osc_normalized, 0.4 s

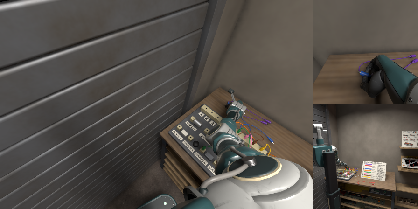R 427 -737 847, 53 -10 -84, -16 -99 1, 0, tips 18 34 106, 19 55 107, 6 44 64, -10 41 57, -22 41 52. Base. Head -25 52. Camera 120 -37 1594, 56 -26 -79, -42 -91 0

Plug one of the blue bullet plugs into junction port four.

[-0.001, -0.002, 0.071, 0.000, 0.000, 0.000, 1.00, 0.000, 0.000, 0.000, 0.000, 0.000, 0.000, 0.000, 0.000, 0.000, -0.005, 0.010, -0.007, 0.000, 0.000, 0.000, 0.000, 0.000, 0.000, 0.000, 0.000]
